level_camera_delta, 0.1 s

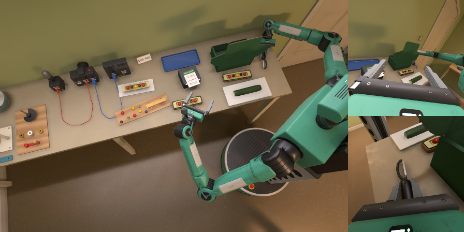R 590 1444 896, -7 63 -77, -100 0 9, 28. L 121 1153 473, 47 7 88, 87 -18 -45, 110. Base. Camera 1461, -2 95 31, 100 2 0

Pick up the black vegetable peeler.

R510500496493507500472 L500500500500500500500 B500500500
